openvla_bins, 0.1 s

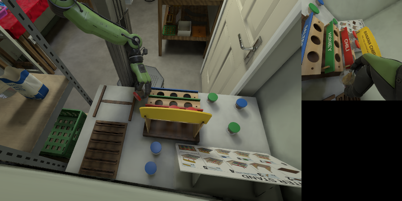R -50 -39 703, -25 79 56, 63 57 -52, 45, tips 15 17 124, 24 77 125, 6 76 125, -10 42 56. Base. Camera 741, -6 -52 -85

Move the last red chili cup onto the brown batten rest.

116 133 134 129 130 141 79 128 128 128 128 128 128 128 128 128 128 128 128 128 128 128
